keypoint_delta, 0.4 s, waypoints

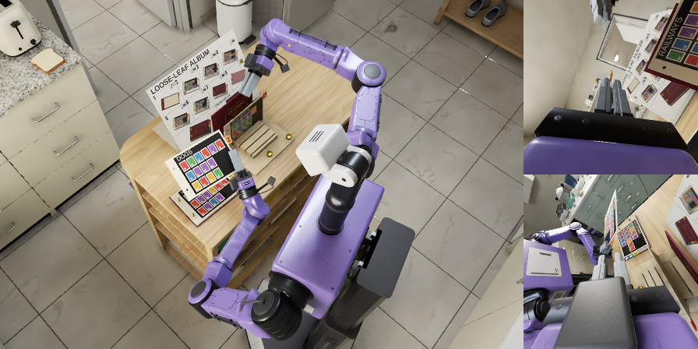R -15 1133 962, -44 51 -74, -48 56 67, 16. L -54 1258 800, -38 -48 79, -16 88 45, 7. Base. Camera 1453, 3 87 50, 100 -3 0

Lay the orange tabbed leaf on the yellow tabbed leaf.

R546547575500527514490510517 L499529493474559503463568515 B500500500
